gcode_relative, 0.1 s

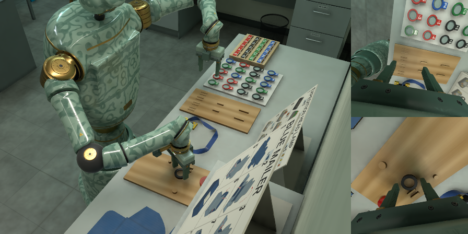R 502 -173 35, 0 0 -100, -89 45 0, 56. L 393 285 152, 0 0 -100, 100 -1 0, 68. Base. Camera 898 -881 1049, -37 63 -68, 87 49 -2

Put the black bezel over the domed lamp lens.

T1 G91 G1 X0.2 Y-0.2 Z-2.9
